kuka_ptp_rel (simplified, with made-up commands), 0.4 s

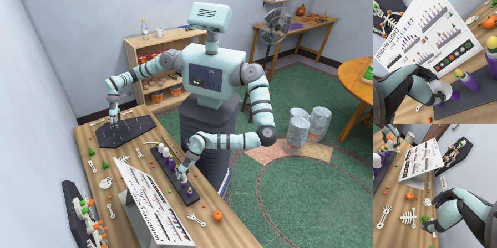R joints 9 62 3 118 93 -88 28, 421 -351 249, 0 0 -100, 91 42 0, 45, tips 12 11 104, 20 68 105, 5 68 105. L joints 54 40 -70 103 49 -76 89, 478 77 113, 0 -1 -100, -97 25 0, 27, tips 13 -20 104, 20 -60 105, 5 -59 105. Torso joints 332. Base. Camera 994 382 957, -67 -37 -65, -47 88 -2

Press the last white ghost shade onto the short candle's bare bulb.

R: PTP_REL {A1 0.07, A2 -0.01, A3 -0.05, A4 -0.07, A5 0.00, A6 -0.01, A7 -0.01}
R: GRIP(44.9)
L: PTP_REL {A1 -0.42, A2 -0.32, A3 -0.16, A4 -0.54, A5 -0.71, A6 0.52, A7 -0.17}
L: GRIP(24.1)
L: SET_thumb({thumb_x -0.8, thumb_y 8.3, thumb_z 1.9})
L: SET_index({index_x 0.7, index_y -5.7, index_z 1.1})
L: SET_middle({middle_x 0.1, middle_y -2.7, middle_z 0.7})
